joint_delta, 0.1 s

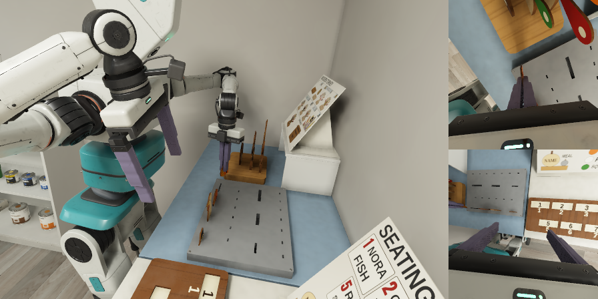R joints 133 83 -92 125 -57 102 -129, 314 -294 280, 17 26 -95, 3 -97 -26, 128. L joints 100 50 -102 130 -88 82 -25, 341 176 69, 1 -1 -100, 97 -24 1, 3. Torso joints 381. Base. Camera 529 -724 531, -19 90 -39, 97 24 7

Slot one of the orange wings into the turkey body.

R500500500501500500500500 L532573503504534527334497 B500500500
